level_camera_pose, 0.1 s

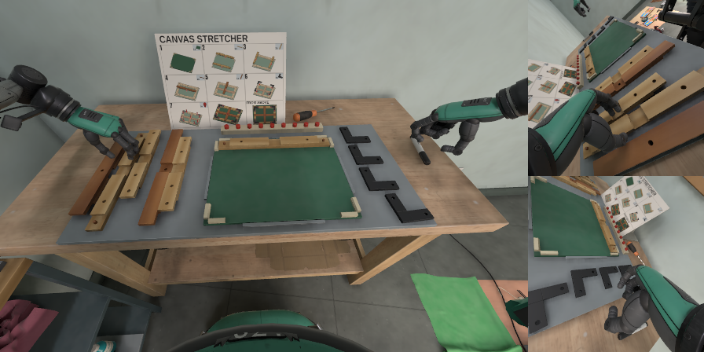R 408 330 372, 0 100 -1, -74 1 67, 23, tips 16 20 106, 17 73 108, 6 43 74, -10 41 66, -21 39 60. L -410 403 419, -1 100 0, -100 -1 -5, 41, tips 15 -19 124, 24 -75 125, 6 -75 125, -10 -41 66, -22 -39 59. Base. Head -3 46. Camera 463, 0 77 64, 100 0 0
R602583343500600499426501567023t500500500i500500500m500500500r500500500l500500500 L397601355499600500400499495041t500500500i500500500m500500500r500500500l500500500 B500500500 E500500

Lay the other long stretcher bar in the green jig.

Rm500500499 L397601355499600500400499495042
